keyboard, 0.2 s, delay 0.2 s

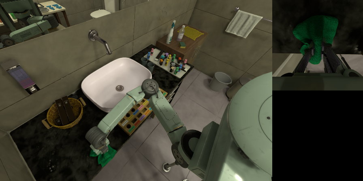R -141 827 183, -1 100 0, 65 1 76, 16. Base. Camera 864, 6 78 62, 100 -7 0

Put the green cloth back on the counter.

> d19 w21 x7
